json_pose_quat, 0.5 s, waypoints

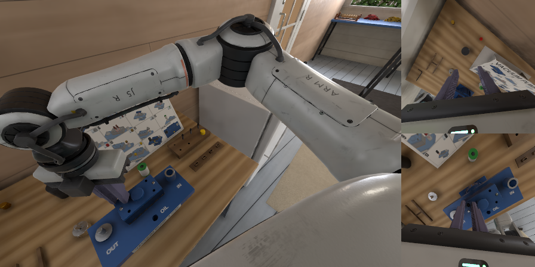R 356 94 935, 0 0 -100, -36 -93 0, 17. L 540 282 1087, 0 0 -100, 91 -41 0, 54. Base. Camera 143 -34 1310, 63 -29 -72, -42 -91 0
{"right": {"position": [0.356, 0.094, 0.935], "rotation": [0.002, 0.983, -0.183, 0.000], "gripper": 0.017}, "left": {"position": [0.540, 0.282, 1.087], "rotation": [0.001, 0.840, 0.542, -0.001], "gripper": 0.054}, "base": [0.000, 0.000, 0.000]}

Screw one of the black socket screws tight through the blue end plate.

{"right": {"position": [0.356, 0.093, 0.934], "rotation": [0.002, 0.922, 0.388, 0.001]}}
